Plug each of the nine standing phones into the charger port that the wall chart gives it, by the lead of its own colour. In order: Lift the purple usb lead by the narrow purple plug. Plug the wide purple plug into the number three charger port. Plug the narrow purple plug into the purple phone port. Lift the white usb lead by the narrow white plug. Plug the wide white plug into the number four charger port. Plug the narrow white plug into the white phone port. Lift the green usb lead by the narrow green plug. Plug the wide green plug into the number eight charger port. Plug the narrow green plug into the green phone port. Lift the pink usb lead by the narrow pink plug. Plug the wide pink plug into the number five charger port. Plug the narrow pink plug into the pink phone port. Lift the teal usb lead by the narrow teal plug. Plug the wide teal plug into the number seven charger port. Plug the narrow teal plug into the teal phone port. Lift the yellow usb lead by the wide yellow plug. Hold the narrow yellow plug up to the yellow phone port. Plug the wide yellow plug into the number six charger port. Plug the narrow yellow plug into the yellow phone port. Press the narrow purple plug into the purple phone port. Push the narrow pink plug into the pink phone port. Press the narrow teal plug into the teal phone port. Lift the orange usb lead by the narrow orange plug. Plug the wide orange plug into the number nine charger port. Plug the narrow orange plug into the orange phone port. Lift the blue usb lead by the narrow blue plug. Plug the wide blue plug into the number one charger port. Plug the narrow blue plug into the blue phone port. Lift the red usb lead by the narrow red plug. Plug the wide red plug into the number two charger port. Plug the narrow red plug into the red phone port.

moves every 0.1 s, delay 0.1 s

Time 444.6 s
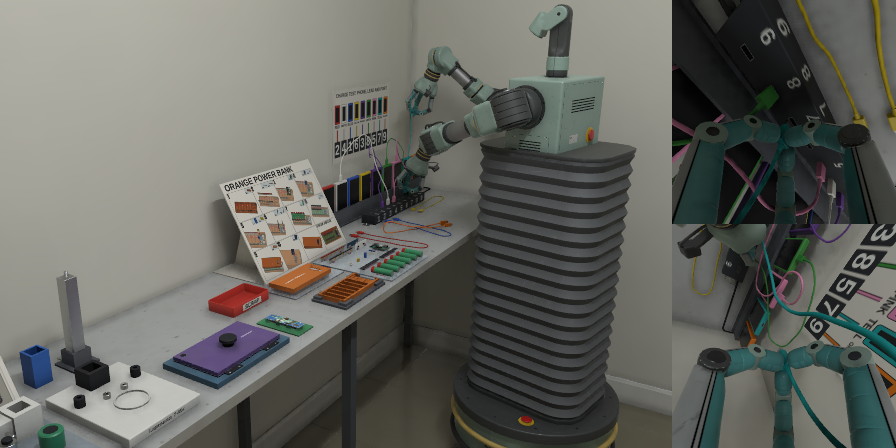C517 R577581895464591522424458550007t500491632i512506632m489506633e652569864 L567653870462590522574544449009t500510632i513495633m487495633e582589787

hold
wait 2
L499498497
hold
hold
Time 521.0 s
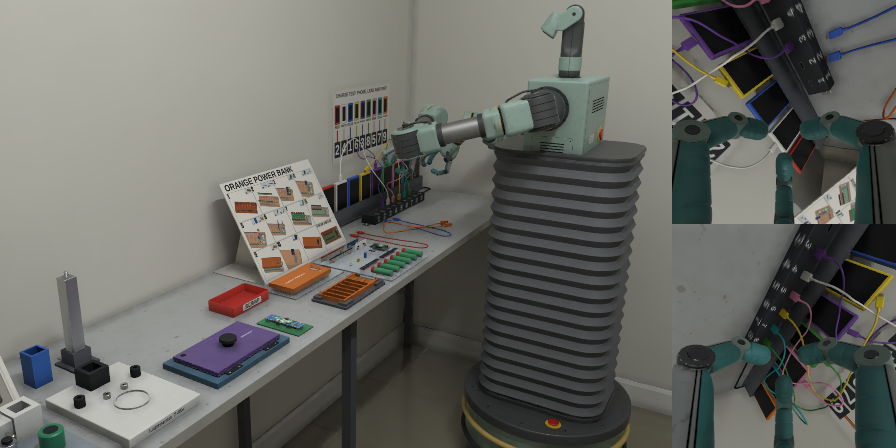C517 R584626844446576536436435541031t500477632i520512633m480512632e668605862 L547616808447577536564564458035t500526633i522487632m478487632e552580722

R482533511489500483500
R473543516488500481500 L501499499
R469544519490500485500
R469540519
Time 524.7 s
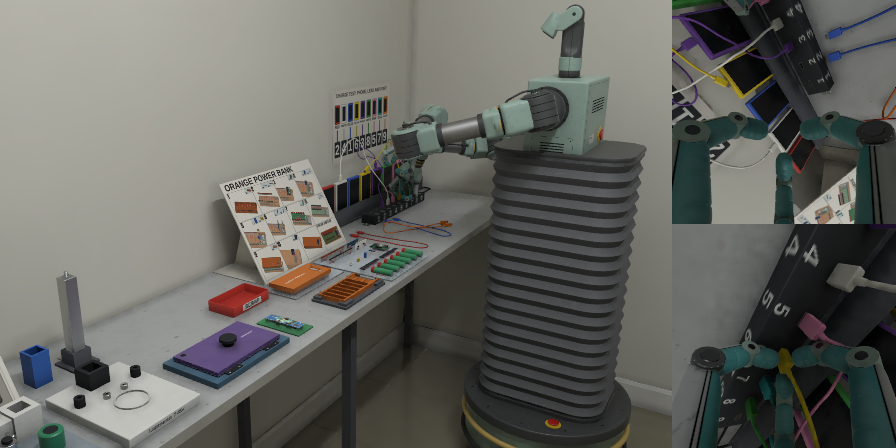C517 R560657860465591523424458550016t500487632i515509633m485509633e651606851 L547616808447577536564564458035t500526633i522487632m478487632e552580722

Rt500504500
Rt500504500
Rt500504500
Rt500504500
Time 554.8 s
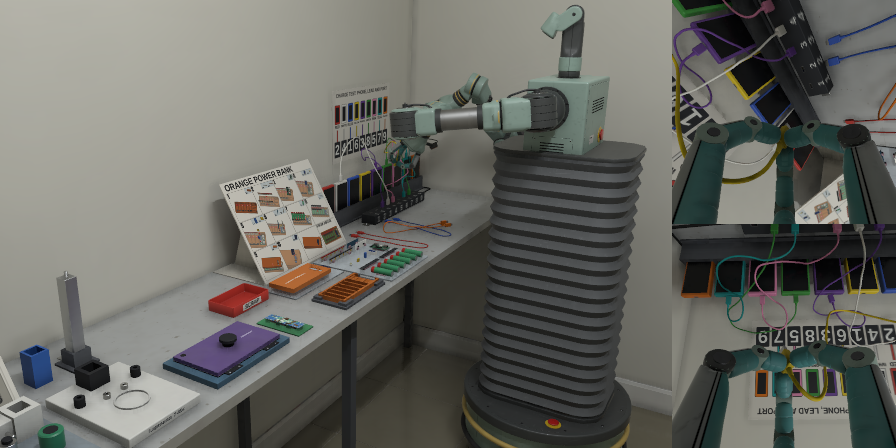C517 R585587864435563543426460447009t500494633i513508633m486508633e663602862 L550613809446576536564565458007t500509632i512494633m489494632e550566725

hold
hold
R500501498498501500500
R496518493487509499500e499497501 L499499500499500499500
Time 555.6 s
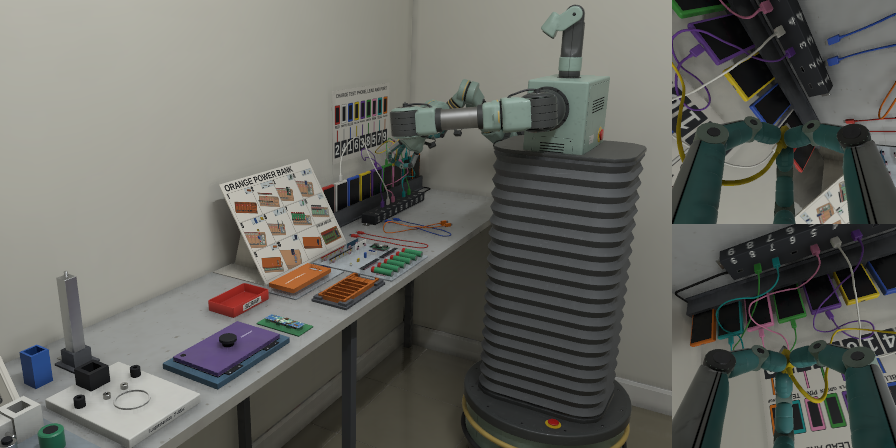C517 R582604860447577535415449484009t500494633i513508633m486508633e661604860 L549614810449579534566561456007t500509632i512494633m489494632e550566726

R485561480469532494500e482519474 L492498505497500495500
R485564480472533493500e481521470 L490498506497500495500
R484566482475533493500e482522468 L489497506496500494500
R485564486481527493500e486521469 L487497508495500492500
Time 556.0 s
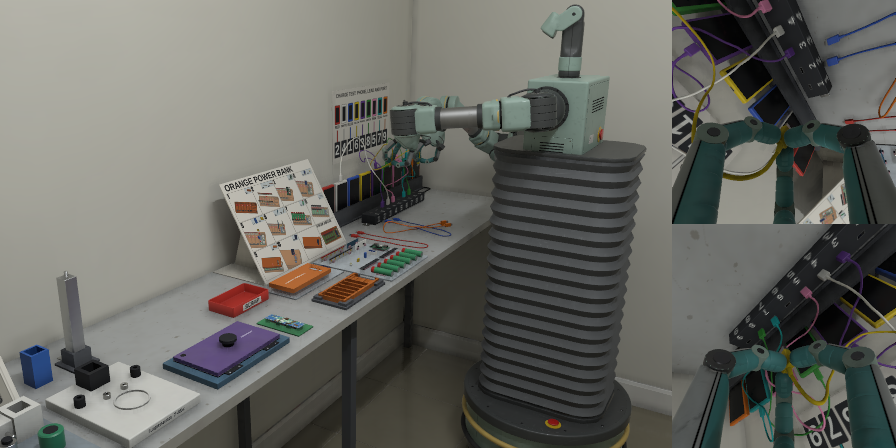C517 R576627853465591522416459535009t500494633i513508633m486508633e655611850 L545614812454584530569555453007t500509632i512494633m489494632e550565728

R486558492487519495500 L485497510495500491500
R484546501 L485498510495500492500t500487490i475510476m524510477
R481534509498504500500 L487498508495500493500
R476523515 L491498505
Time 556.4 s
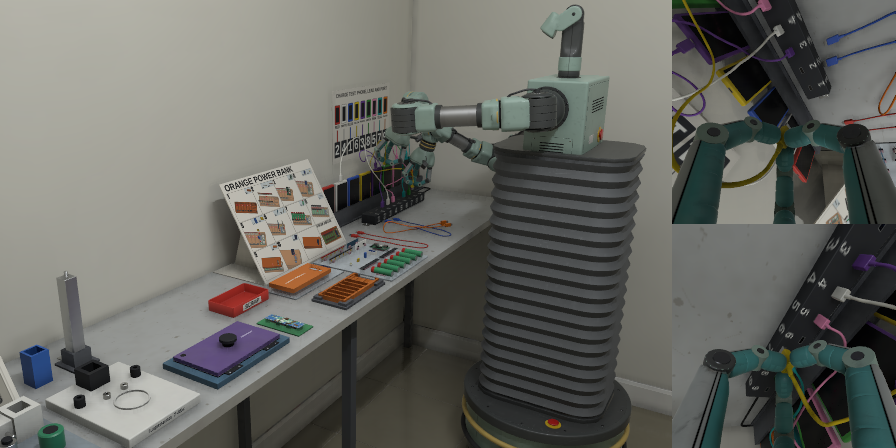C517 R570646852473595516422469554009t500494633i513508633m486508633e652616843 L540613815463590524574545450007t500509632i512494633m489494632e551563731

R474517518 L496498503
R476511516 L499499500500500499500
R481506512
R489501507
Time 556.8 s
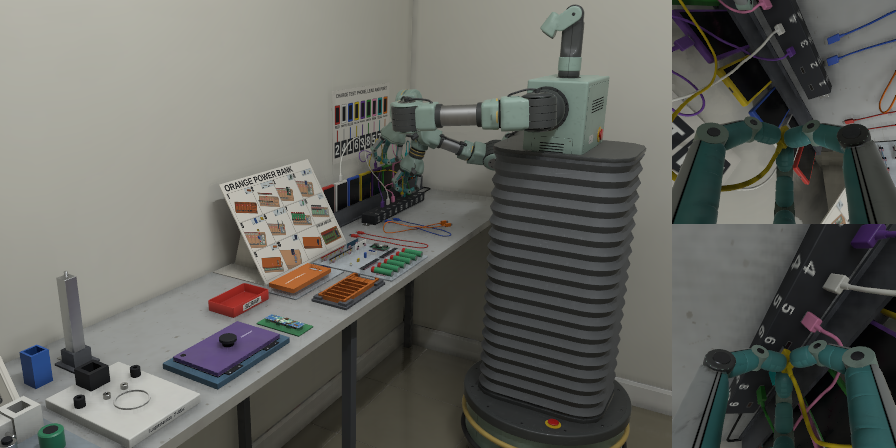C517 R562652858473595516422469554009t500494633i513508633m486508633e646612842 L539613816465591523575542450007t500509632i512494633m489494632e552563733

hold
hold
hold
hold
hold
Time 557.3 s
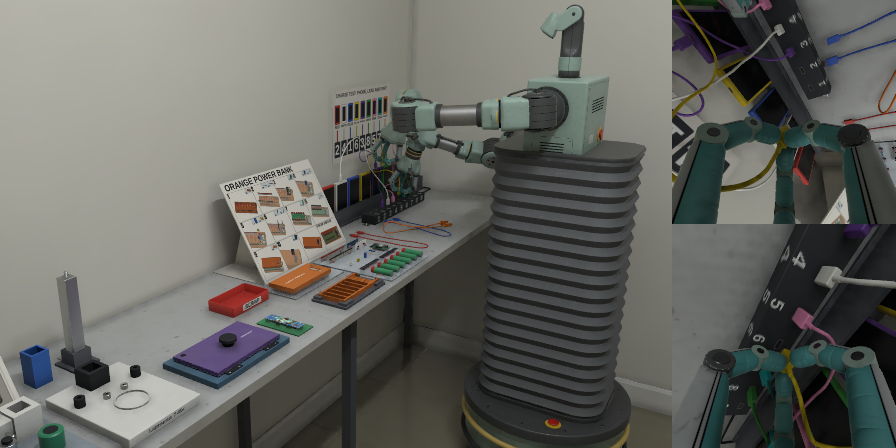C517 R560652859472595516422468553009t500494633i513508633m486508633e645611842 L539613816465591523575542450007t500509632i512494633m489494632e552563732

R501499500
hold
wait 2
R503501499502500501500
R503504499503499502500
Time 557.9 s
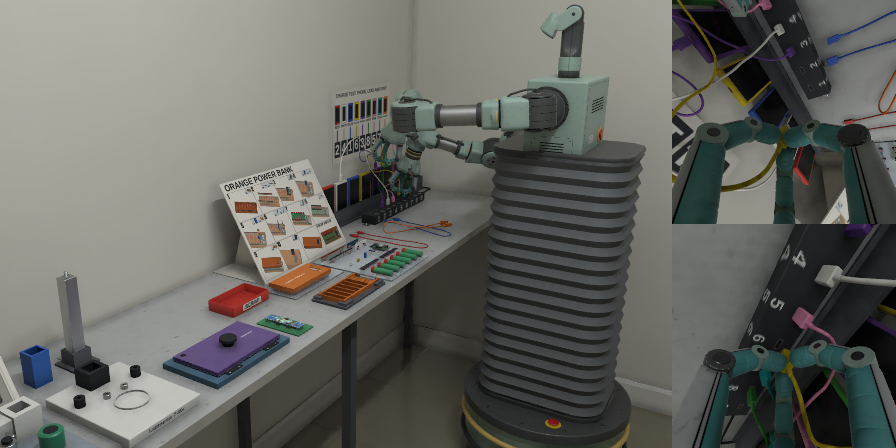C517 R560652859472594517422467553009t500494633i513508633m486508633e646611842 L539613816465591523575542450007t500509632i512494633m489494632e552563732

R503506499
R502504499
R501503499
R501503499
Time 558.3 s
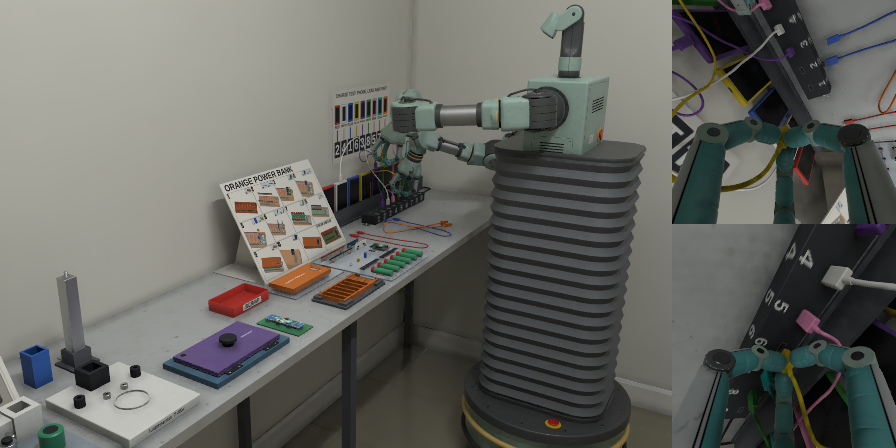C517 R561654859471594519422465552009t500494633i513508633m486508633e647613842 L539613816465591523575542450007t500509632i512494633m489494632e552563732

R501502499
hold
hold
R502500499 Lt500488490m525510476
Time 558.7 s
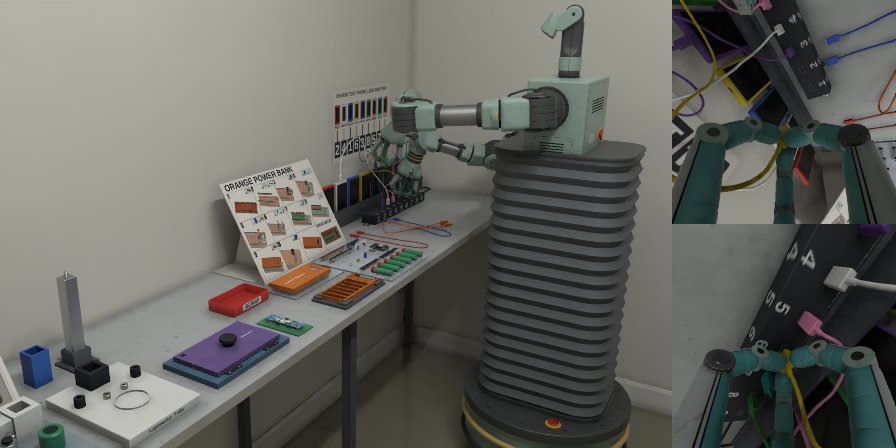C517 R561655859470594519422465552009t500494633i513508633m486508633e647613842 L539613816465591523575542450007t500509632i512494633m489494632e552563732

R502501499
hold
hold
Rt500518484i475486477m524486478
hold
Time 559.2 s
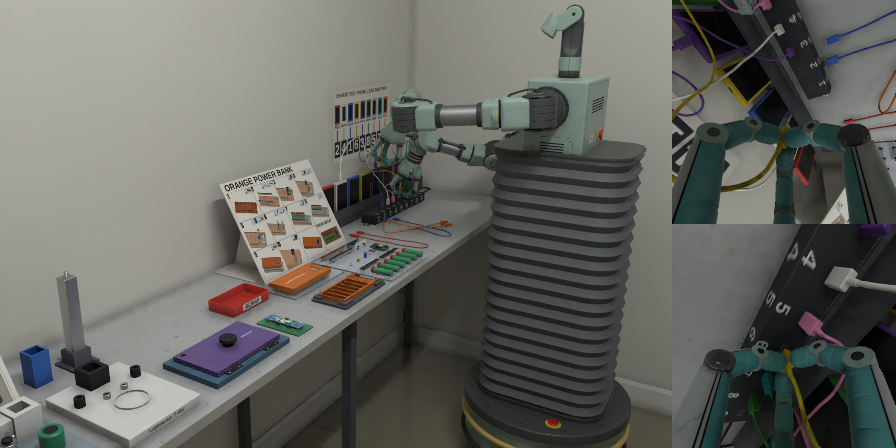C517 R561655859470594519422465552009t500494633i513508633m486508633e648613842 L539613816465591523575542450007t500509631i512494633m489494632e552563732

hold
R501498500
R501496500
R501498500
R501500500
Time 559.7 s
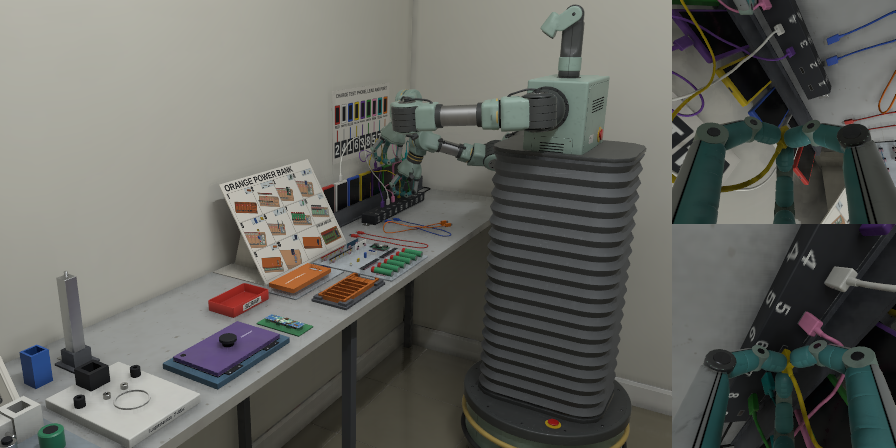C517 R561655859471594519422465552009t500494633i513508633m486508633e647613842 L539613816465591523575542450007t500509631i512494633m489494632e552563732

hold
hold
hold
R502502500 Lt500488491i474510475
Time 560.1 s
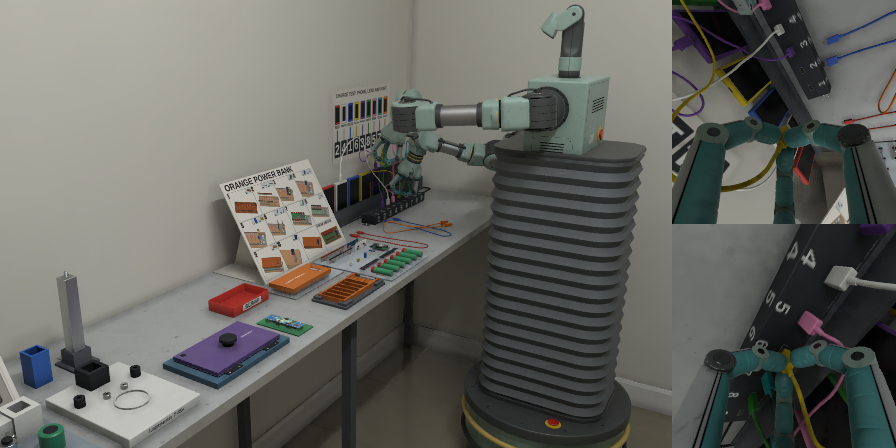C517 R561655859470594519422465552009t500494633i513508633m486508633e647613842 L539613816465591523575542450007t500509631i512494633m489494632e552563732

R502503499
R502505499
R502506499
hold
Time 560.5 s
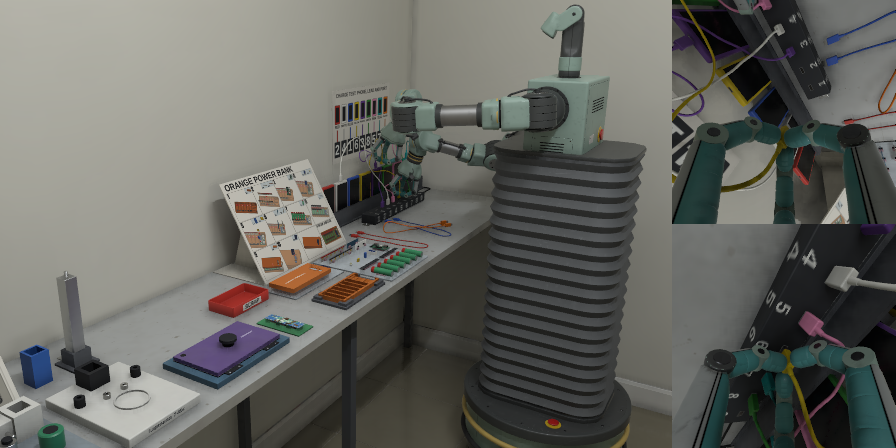C517 R561655859470594519422465552009t500494633i513508633m486509633e648613842 L539613816465591523575542450007t500509632i512494633m489494632e552563732

R503505499500500499500
hold
hold
hold
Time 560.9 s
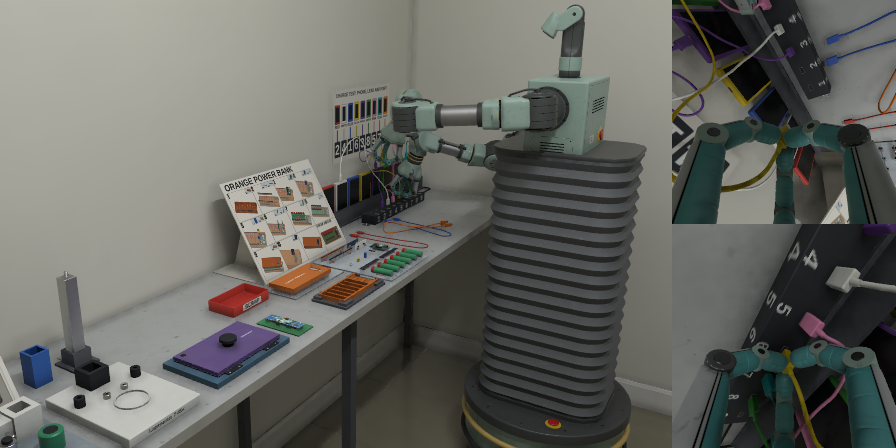C517 R561656859470593519422464552009t500494633i513508633m486509633e648613842 L539613816465591523575542450007t500509632i512494633m489494632e552563733

R503507499
R503509499
R504512498
R504513498
R504513498
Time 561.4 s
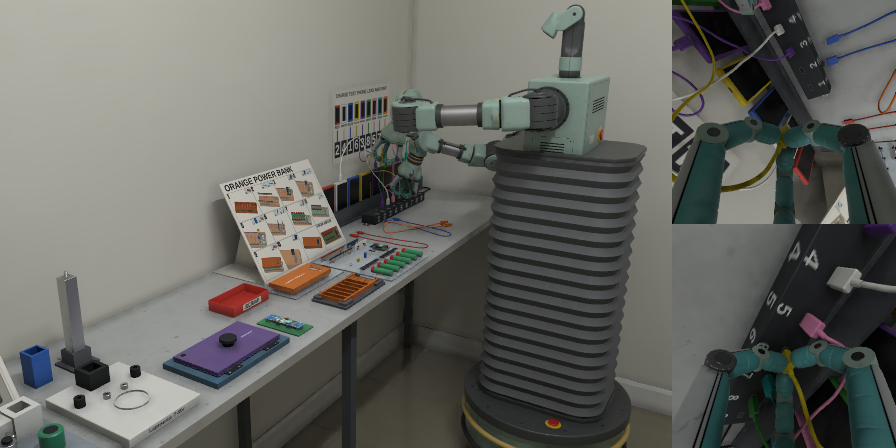C517 R561656859470593520422464552009t500495633i513509633m486509633e648614841 L539613816465591523575542450007t500509632i512494633m489494632e552563733

hold
hold
hold
hold
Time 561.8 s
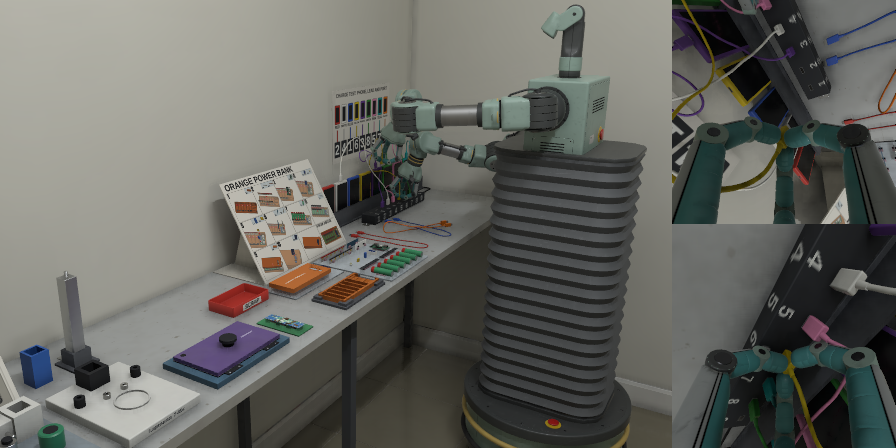C517 R561657859470593520422464552009t500495632i513509634m486509633e648614841 L539613816465591523575542450007t500509632i512494633m489494632e552563733

R503506499
R503502499
R502499500
R502497500
R502496500
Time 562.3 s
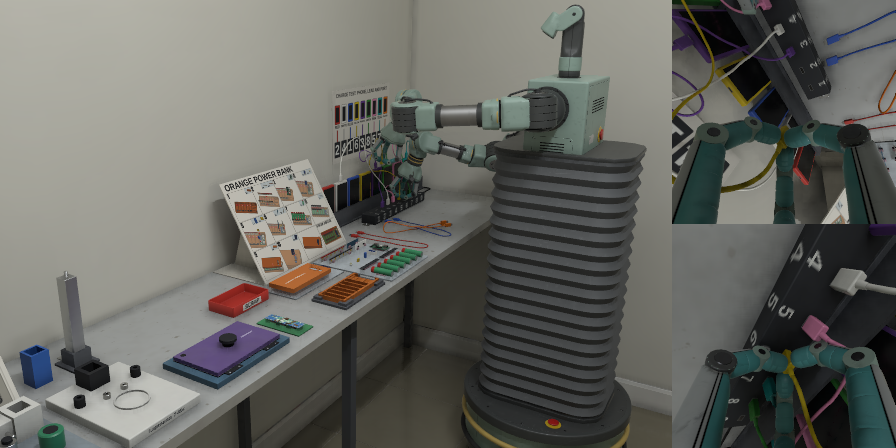C517 R561657859470594519422465552009t500495633i513508634m486509633e648614841 L539614816465591523575542450007t500509632i512494633m489494632e552563733

hold
hold
hold
Rt500515486i477486478m523486480
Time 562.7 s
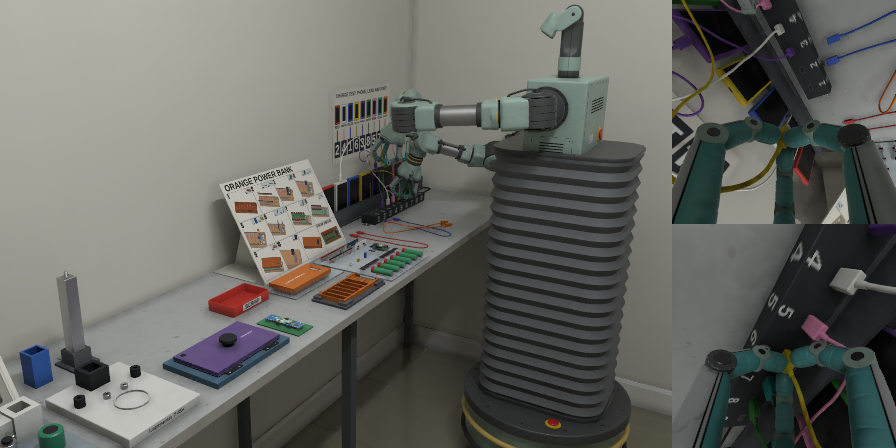C517 R561657859471594519422465552009t500495633i513508634m486509633e648614841 L539613816465591523575542450007t500509632i512494633m489494632e552563732

Rt500505493i485491488m514491489
Rt500492498i497498496m503497497
Rt500488500i502501499m499500500
Rt500487501m499501499
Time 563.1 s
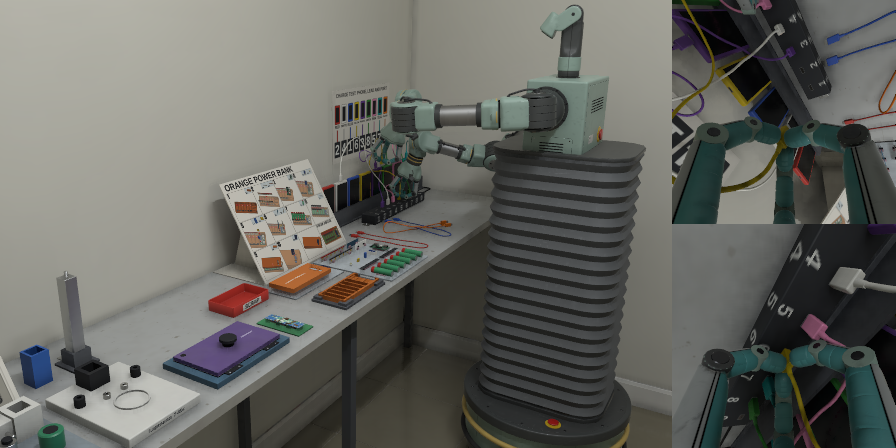C517 R561657859471594519422465552012t500489631i514507633m486507633e648613841 L539613816465591523575542450007t500509632i512494633m489494632e552563732

Rt500492502i501502499m499502500
Rt500498500m499501499
Ri500501499
R501496499t500496500i504503499m494503500 Lt500489492m526510475
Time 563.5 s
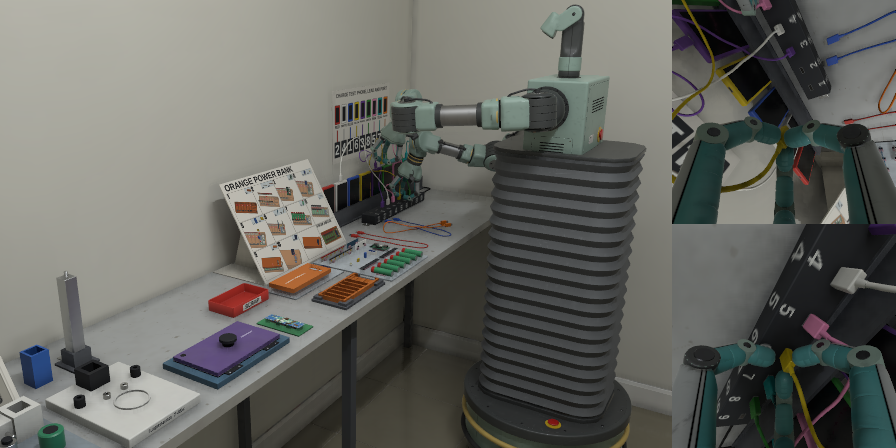C517 R561657859471594519422465552019t500482632i516509633m485509632e648614841 L539613816465591523575542450007t500509632i512494633m489494632e552563732

R502492499t500496500i505504499m494504500
R508485495m493504500
R518478489i504503500
R530471481501500501500t500499500i502500501m495502500 L502498503
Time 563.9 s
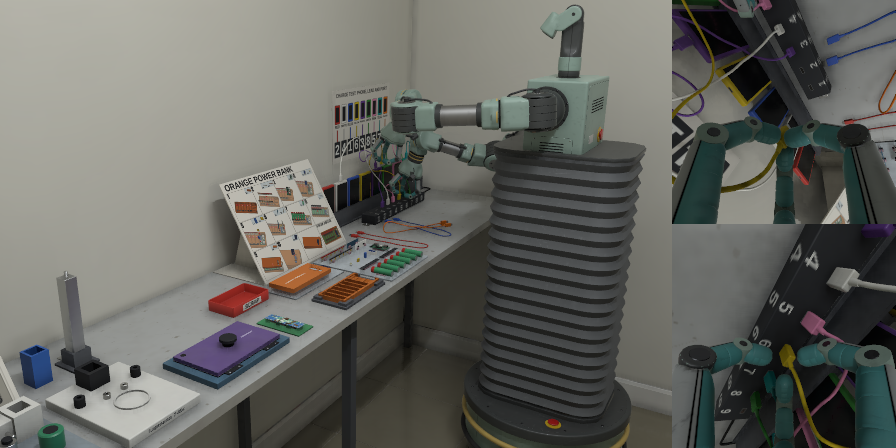C517 R563653857471594519422465552031t500478632i520513632m479512632e649614842 L539613816465591523575542450007t500509632i512494633m489494632e552563732

R538465475502500503500i500499501m500500501 L502499509
R542458472505500507500t500499500m502499501 L500501525499500500500
R542452473509500514500 L497504545
R539449476512500519500m502499500 L491507555499500499500
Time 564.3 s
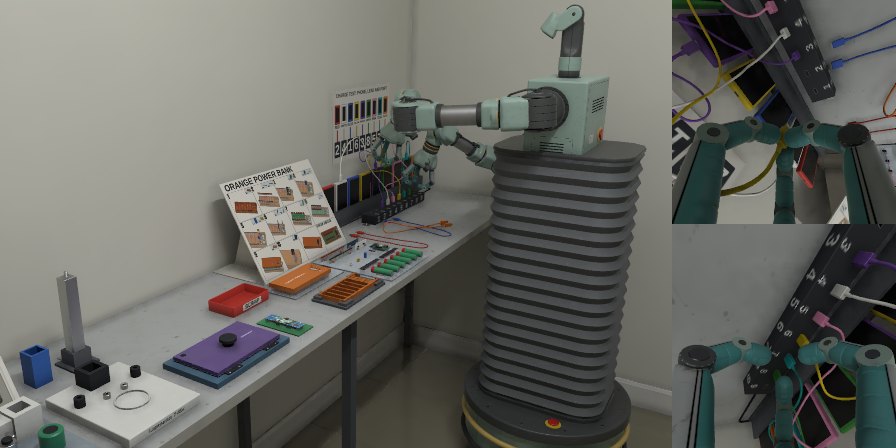C517 R576639849463590524425456549031t500477632i521512633m479512633e659621842 L538614824465591522576541449007t500509632i512494633m489494632e555563740

R534451479514500522500 L484509552
R525461484512501518500 L478511539
R514476489507501511500 L474514527
L475515517
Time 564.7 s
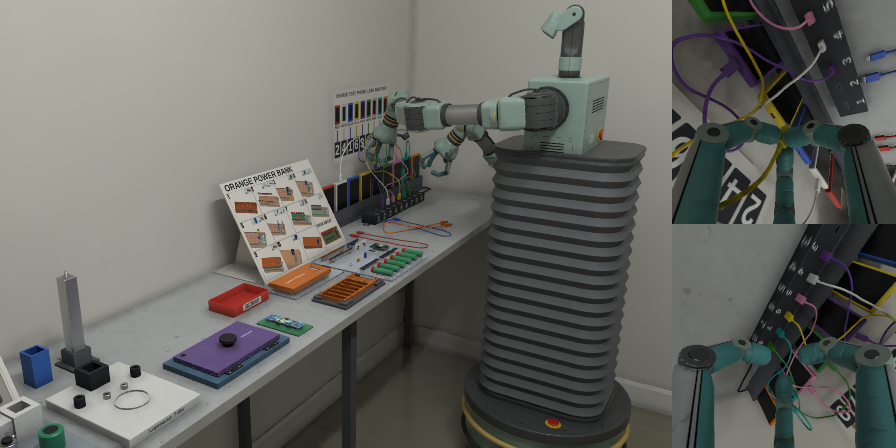C517 R585625844445575536438434542030t500477632i520512633m480512633e667625842 L532618840466592521576540449007t500509632i512494633m489494632e566565758

L479514511
L486510506
hold
Lt500484487i475513477m524513478
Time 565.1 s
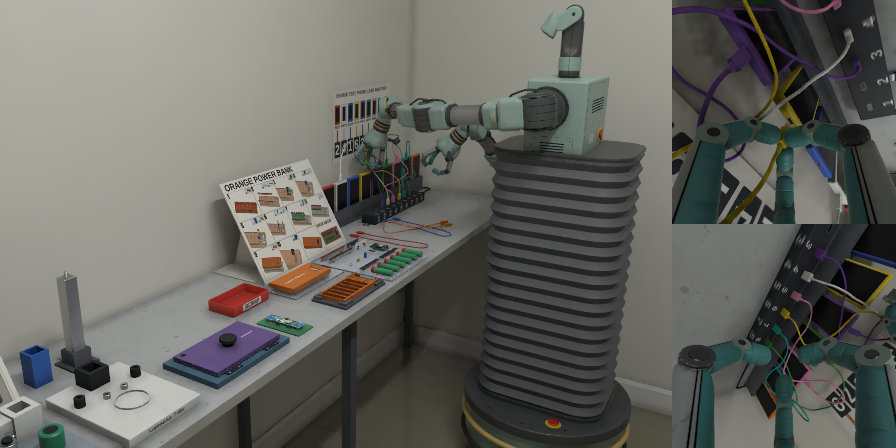C517 R585624843444575537438433542030t500477632i520512633m480512633e667626842 L526623844466592522576540449007t500509632i512494633m489494632e572567765

hold
hold
hold
hold
hold
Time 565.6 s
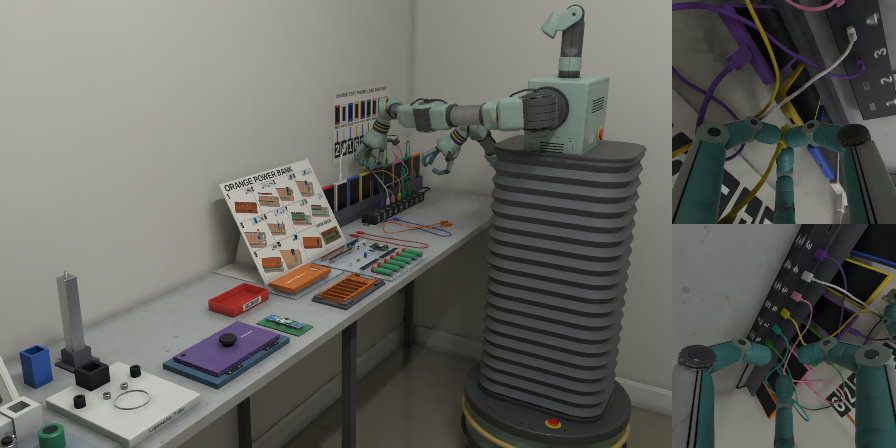C517 R585624843444575537438433542030t500477632i520512633m480512633e667626842 L525623844466591522576541449007t500509632i512494633m489495633e572567765

R500499499 L502498497
R499499499
hold
hold
hold
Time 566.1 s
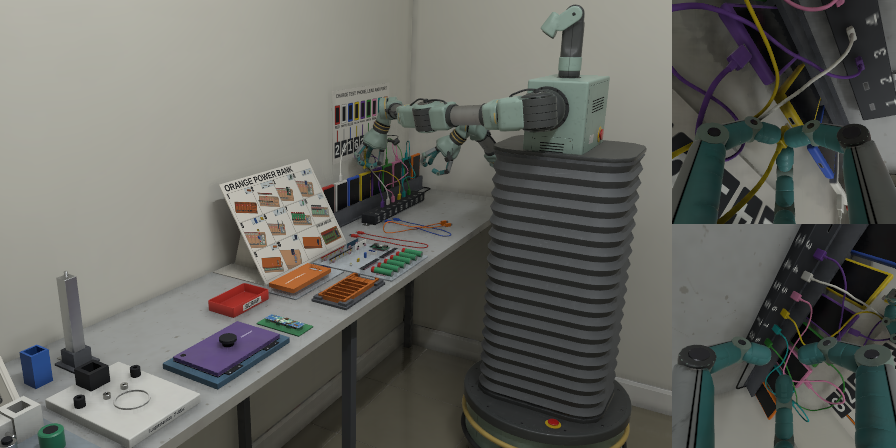C517 R585625843444575537438433542030t500477632i520512633m480512633e667625842 L526623844466591522576541449007t500509632i512494633m489495633e572567764

L501501496
L500503496501500499500
R501498498 L500505496
L500504496
L501504497
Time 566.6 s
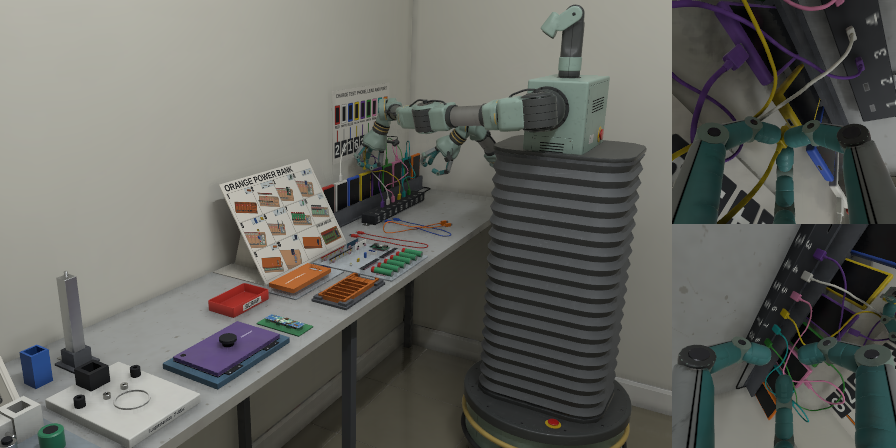C517 R585625843444575537438433542030t500477632i520512633m480512633e667625842 L525625843467591523576540449007t500509632i512494633m489495633e571568764

L502503497
hold
hold
L501502498
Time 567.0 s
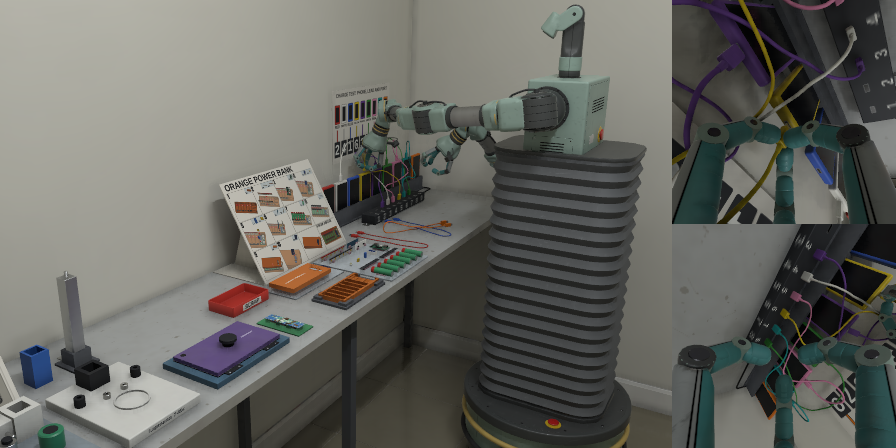C517 R585624843444575537438433542030t500477632i520512633m480512633e667625842 L525625843467591523576541450007t500508631i512494633m489494633e571568764

hold
hold
L502504497
L502506497
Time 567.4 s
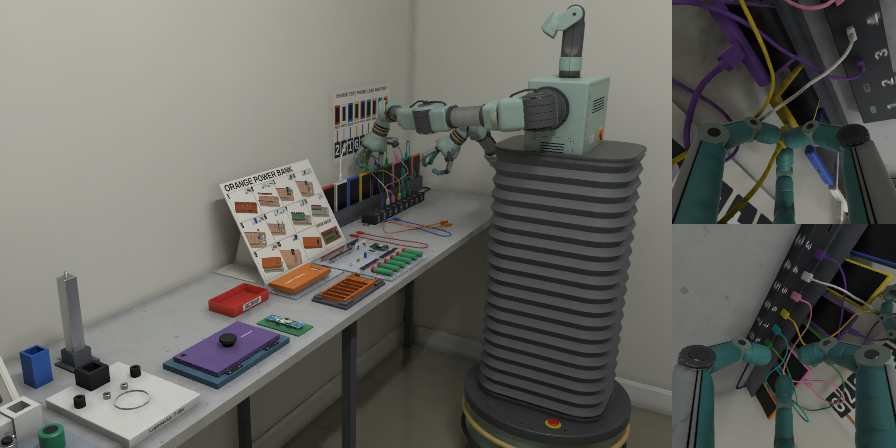C517 R585625843444575537438433542030t500477632i520512633m480512633e667625842 L525625843466591523576541450007t500508631i512494633m489494633e572568764

L502507497
hold
hold
L501509498
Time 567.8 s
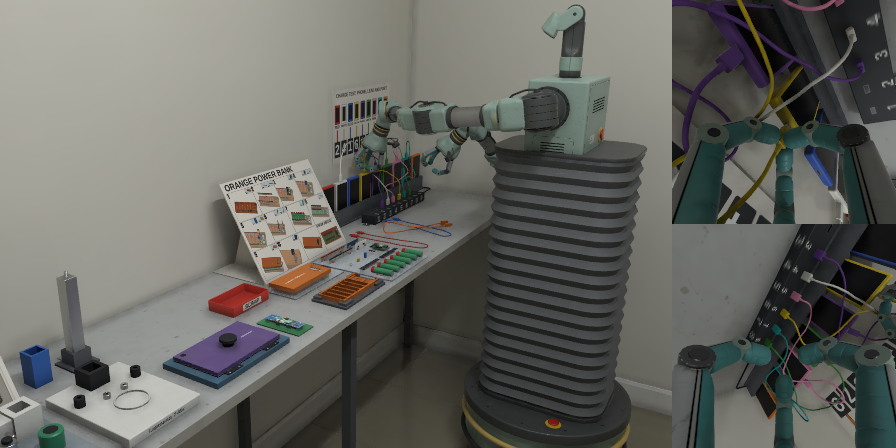C517 R585624843444575537438433542030t500477632i520512633m480512633e667625842 L526626843466591523576541450007t500508631i512494633m489494633e572569764

L501513497
L502513497
hold
hold
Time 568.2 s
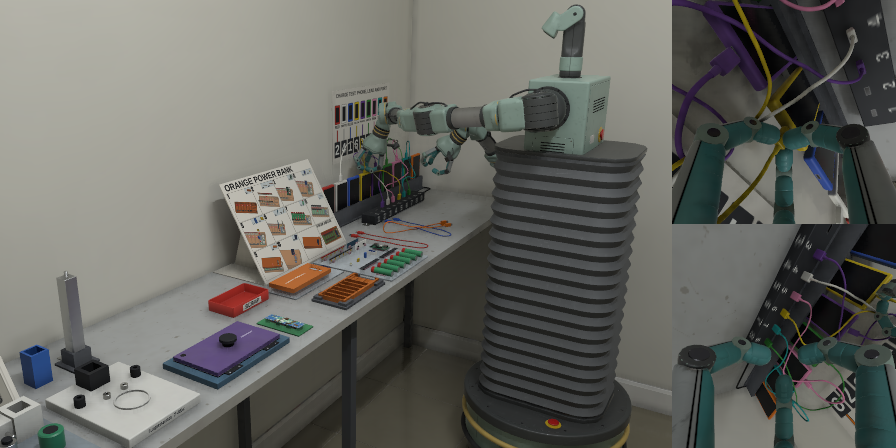C517 R585624843444575537438433542030t500477632i520512633m480512633e667625842 L526627843466591523576541450007t500508630i512493633m489493633e572569764

L501505497
L501502497
L501499497
L501497497
L501496497
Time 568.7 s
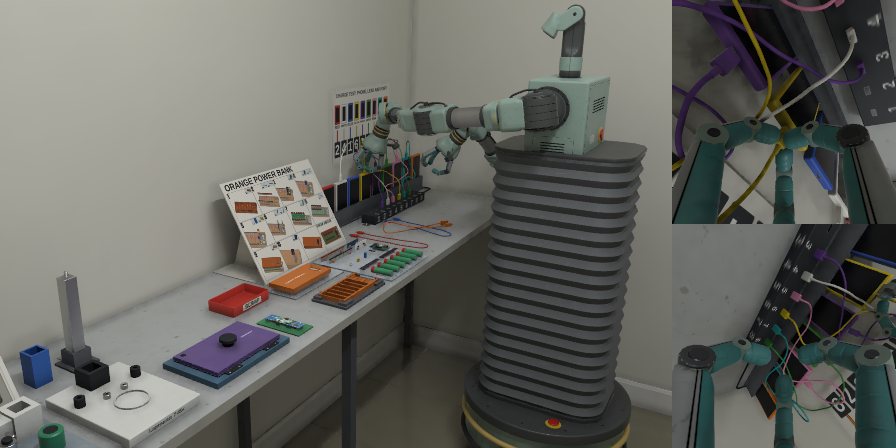C517 R585625843444575537438433542030t500477632i520512633m480512633e667625842 L526627843467591523576541449006t500508630i512494634m489494633e572569764

hold
hold
hold
hold
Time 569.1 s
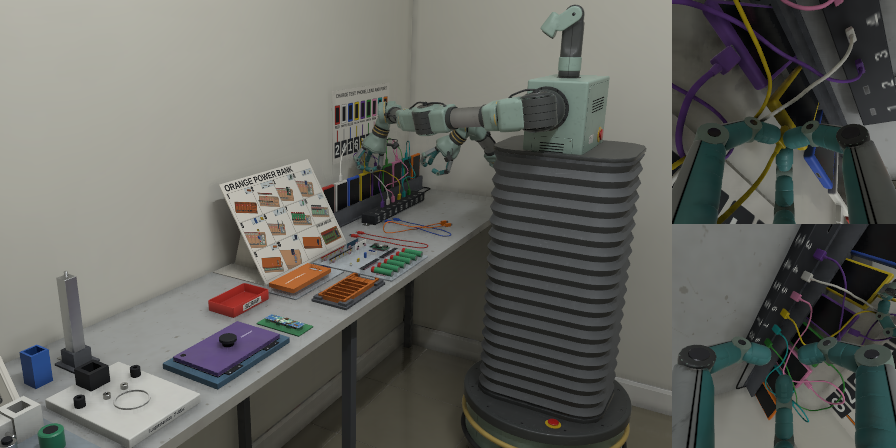C517 R585625843444575537438433542030t500477632i520512633m480512633e667626842 L525627843467592523576540449006t500508631i512494634m489494633e572569764

Lt500485488i475514476
Lt500490492i480511482m519510483
Lt500501498i493504493m507503493
Lt500508501i502498498m497498499
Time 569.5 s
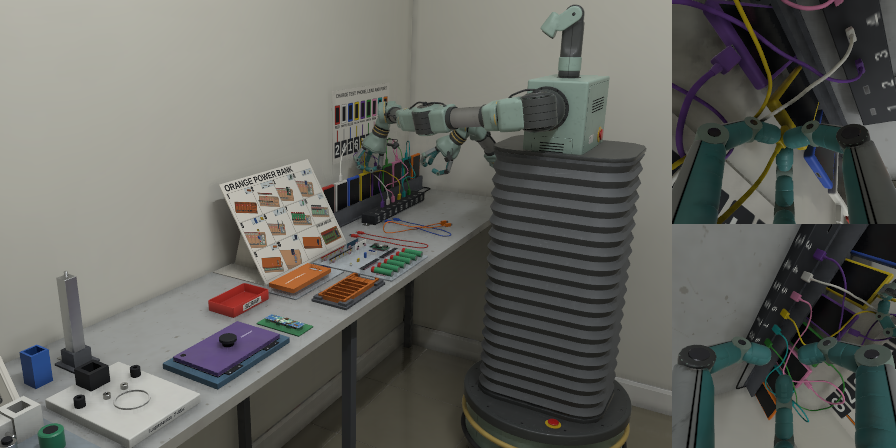C517 R585625843444575537438433542030t500477632i520512633m480512633e667626842 L525627843467592523576540449007t500509631i512495634m489495633e572569764

Lt500509502i504496499m496496500
Lt500509503m496495501
Lt500504501i503496500m497496500
Lt500501500m499499500
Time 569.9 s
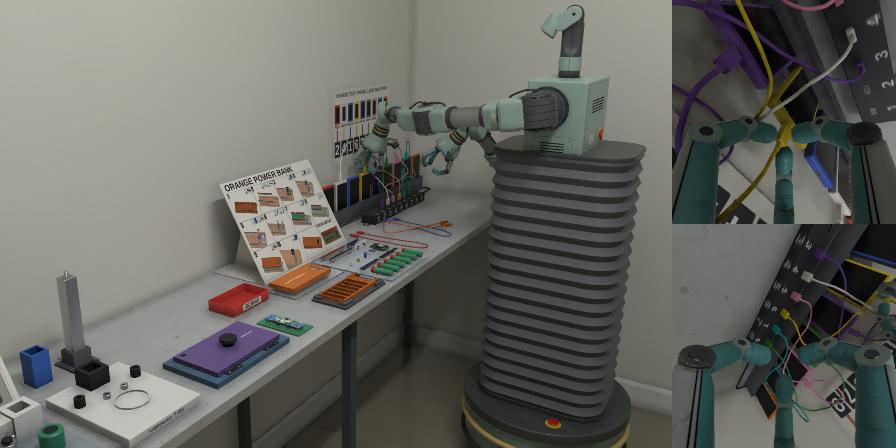C517 R585625843444575537438433542030t500477632i520512633m480512633e667626842 L525626843467591523576540449020t500519633i516491633m485491633e572569764

Lt500502500i503498500m497499500
L502495497t500502500i502499500
L505489496m498499500
L513480491
L522475484t500501500i501500500m499499500e479492475
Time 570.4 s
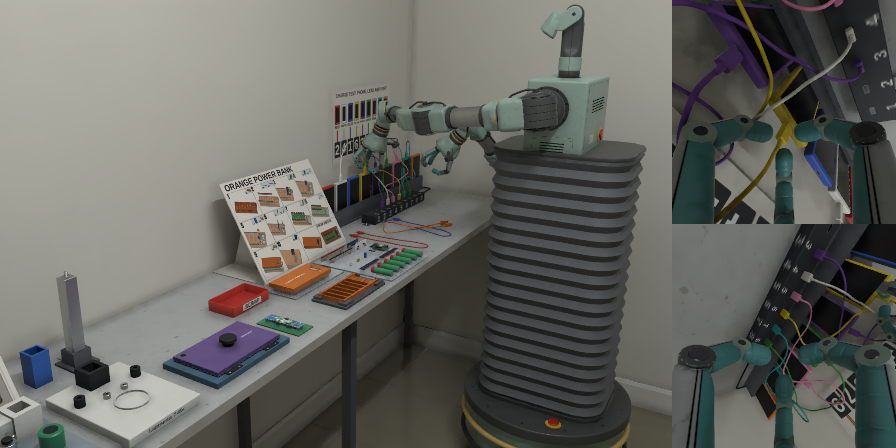C517 R585625843444575537438433542030t500477632i520512633m480512633e667625842 L526624843467591523576540450025t500520633i518489632m482490633e570568762

L529476475501500501500e472493464
L532480468502500502500t500501500e471492460
Re499497505 L531486460503500504500e472496455
L525490452504500508500e473499450
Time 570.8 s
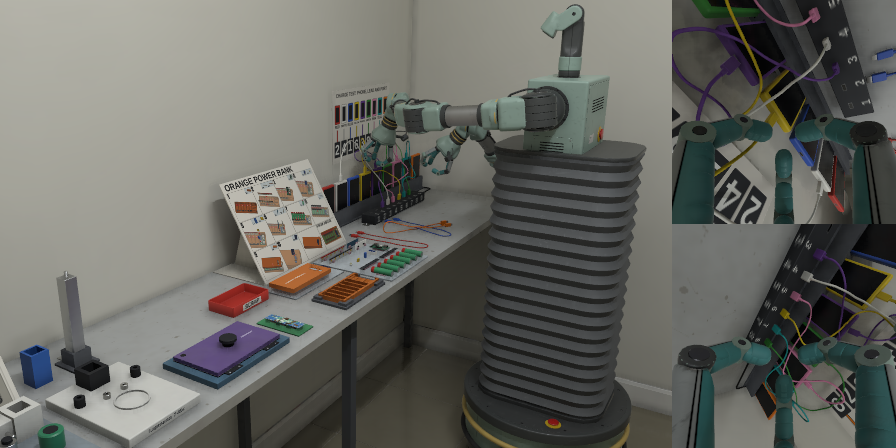C517 R585625843444575537438433542030t500477632i520512633m480512633e667625842 L535617835464590525575543450027t500521633i519489632m481489633e559565748

L519493445506500511500
L512495437508500514500
L509496431510500516500
L506498435510499515500
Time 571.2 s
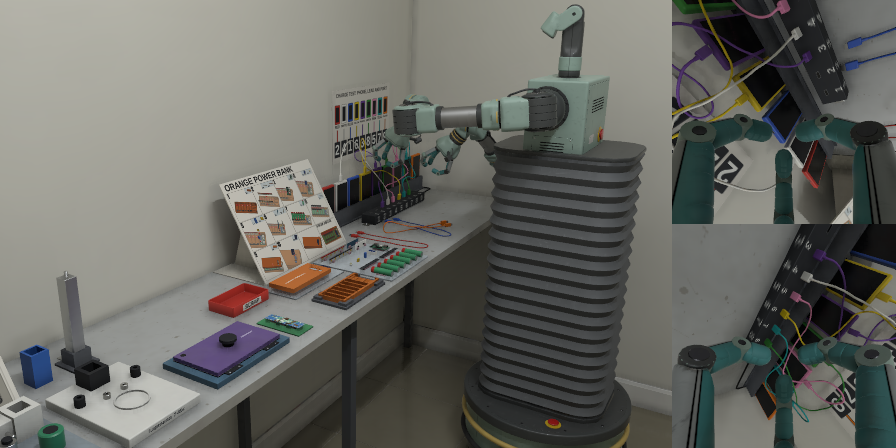C517 R585625843444575537438433542030t500477632i520512633m480512633e667625843 L541614816452582532568557454027t500521633i519489632m481489633e550566726

L504499447508499513500
L502499467505500508500
L502499484502500504500
hold
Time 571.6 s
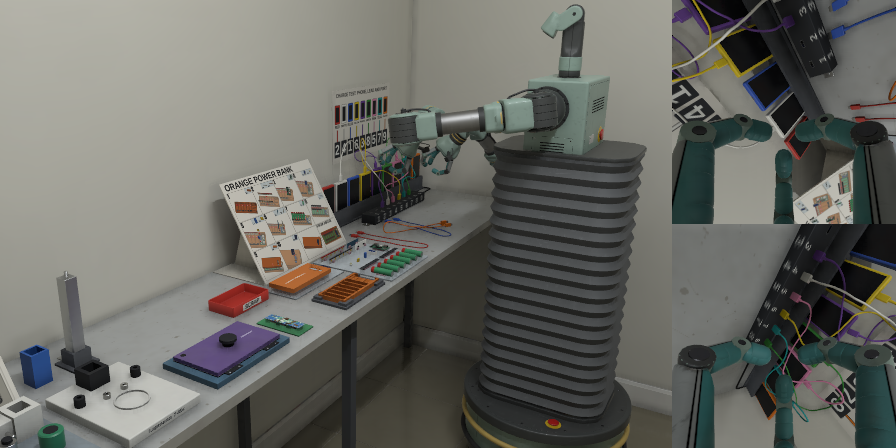C517 R585624843444575537438433542030t500477632i520512633m480512633e667625843 L541614799441571539559570461027t500521633i519489632m481489633e548569712

hold
hold
hold
hold
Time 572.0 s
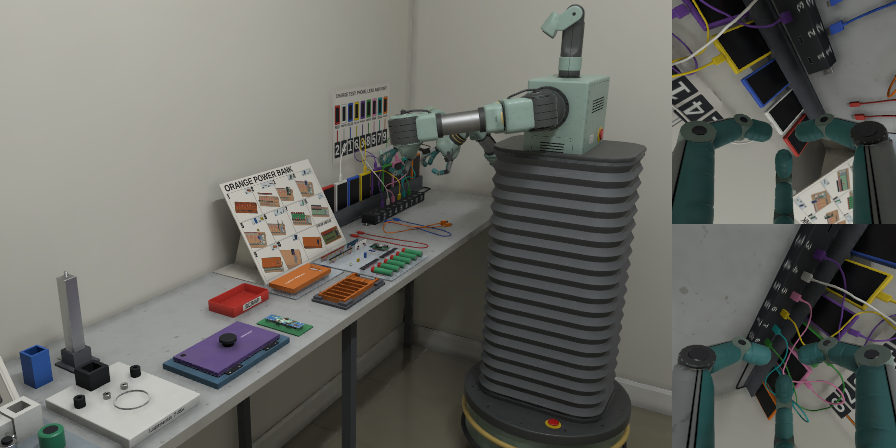C517 R585624843444575537438433542030t500477632i520512633m480512633e667625843 L541614799441571539559571461027t500521633i519489632m481489633e548569712

L501499500
L500499502
hold
hold
hold
